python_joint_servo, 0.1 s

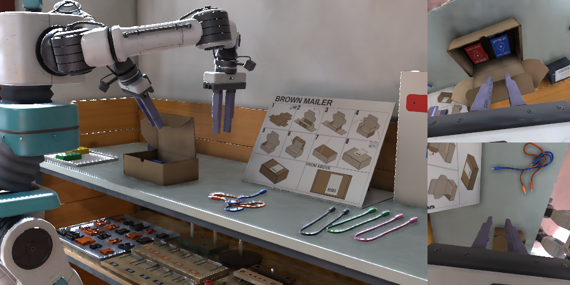R joints 102 38 -103 81 -76 84 -48, 536 -214 175, -1 8 -100, -100 2 1, 32. L joints 114 14 -113 116 -111 71 96, 473 17 175, 54 -2 -84, 17 98 9, 32. Torso joints 354. Base. Camera -577 -1350 393, 68 72 -16, 72 -69 0
right.servo_j([1.787, 0.669, -1.799, 1.418, -1.325, 1.459, -0.835])
right.gripper.move(0.032)
left.servo_j([1.985, 0.239, -1.979, 2.024, -1.929, 1.233, 1.682])
left.gripper.move(0.032)
torso.move(0.354)
base.move(0.000, 0.000, 0.000)

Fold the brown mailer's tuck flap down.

right.servo_j([1.787, 0.666, -1.799, 1.415, -1.325, 1.459, -0.835])
left.servo_j([2.023, 0.329, -1.930, 2.065, -1.769, 1.224, 1.464])
